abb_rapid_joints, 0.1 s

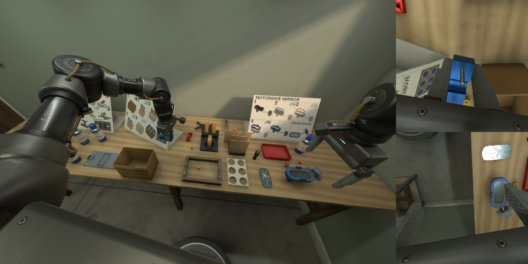R joints 137 40 -126 128 -66 25 -114, 420 -290 376, 0 0 -100, 96 27 0, 110. L joints 100 31 -122 88 -64 10 -130, 571 291 180, 0 0 -100, -99 12 0, 27. Torso joints 829. Base. Camera 128 19 726, 68 17 -71, 24 -97 0
T_ROB_R: MoveAbsJ [137.3,40.2,-126.4,128.1,-66.4,25.4,-114.1], vmax, fine, tool0;
T_ROB_R: g_MoveTo 110.0;
T_ROB_L: MoveAbsJ [100.5,30.8,-121.8,87.7,-64.0,9.9,-129.9], vmax, fine, tool0;
T_ROB_L: g_MoveTo 27.3;
Set_torso [828.7];
Set_base [0.0,0.0,0.0];

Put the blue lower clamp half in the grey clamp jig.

T_ROB_R: MoveAbsJ [136.9,39.6,-126.4,127.5,-66.3,25.5,-114.2], vmax, fine, tool0;
T_ROB_L: MoveAbsJ [100.2,30.8,-121.9,87.0,-63.9,10.1,-130.3], vmax, fine, tool0;
T_ROB_L: g_MoveTo 0.7;
Set_base [10.1,0.2,2.3];
